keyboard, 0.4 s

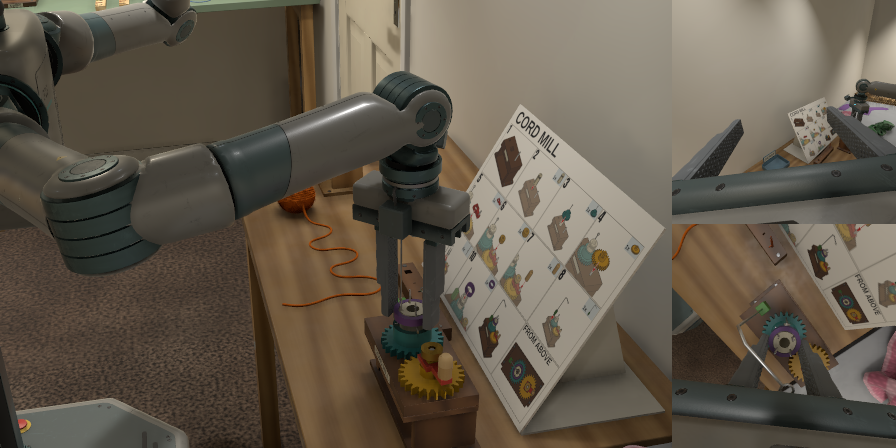R 76 588 908, 1 100 2, 83 0 -55, 46. L -143 258 1592, 81 7 -58, -57 -12 -81, 128. Base. Camera 727, -1 46 89, 100 2 0

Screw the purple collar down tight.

R> e2 x6
